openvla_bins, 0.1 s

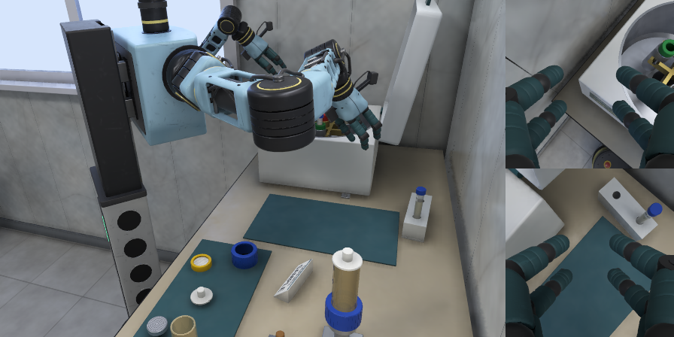R 261 -77 942, 51 65 56, 38 41 -83, 34, tips 18 -25 131, 19 25 131, -19 26 131, -19 -25 131. L 76 -339 1346, 67 54 51, 32 41 -85, 45, tips 19 31 131, 19 -31 132, -19 -31 131, -19 31 131. Base. Camera 602, -5 -89 -45

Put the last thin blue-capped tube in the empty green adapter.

132 137 115 128 137 133 77 128 128 128 128 128 128 128 128 128 128 128 128 128 128 128 128 128 128 102 128 128 128 128 128 128 128 128 128 128 128 128 128 128 128
